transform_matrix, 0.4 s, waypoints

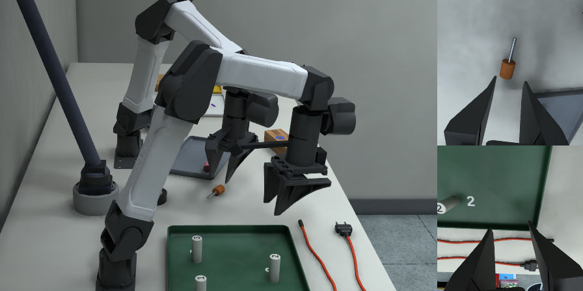R 358 -195 104, -7 0 -100, -26 97 2, 50. L 277 65 45, -6 8 -99, -82 56 10, 38. Camera 136 -1456 744, 8 92 -38, 100 -7 4
right matrix: -0.964 -0.255 -0.073 0.358 -0.256 0.967 0.004 -0.195 0.069 0.023 -0.997 0.104; gripper: 0.050
left matrix: -0.568 -0.821 -0.063 0.277 -0.823 0.563 0.081 0.065 -0.031 0.097 -0.995 0.045; gripper: 0.038

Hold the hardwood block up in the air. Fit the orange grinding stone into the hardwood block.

right matrix: -0.863 -0.502 -0.056 0.327 -0.503 0.864 -0.007 -0.099 0.052 0.022 -0.998 0.099
left matrix: -0.264 -0.958 -0.109 0.342 -0.962 0.269 -0.038 0.158 0.066 0.095 -0.993 0.085; gripper: 0.075
